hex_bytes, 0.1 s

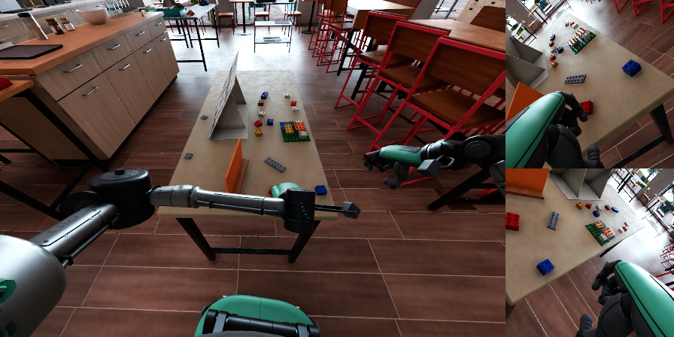R 357 408 318, -1 100 0, -40 -1 92, 24, tips 16 20 106, 16 74 108, 6 43 74, -10 40 66, -21 39 59. L 99 468 245, 1 100 -1, -7 0 -100, 24, tips 16 -20 106, 16 -74 107, 6 -44 74, -10 -40 66, -22 -39 60. Base. Head 7 40. Camera 1264, -1 75 66, 100 2 0

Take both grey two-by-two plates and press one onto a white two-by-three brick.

800800800800800800C05800800800800800800800800800800800800800800800800800800800800800BFA8008008008008008008008008008008008008008008007D196178C800800
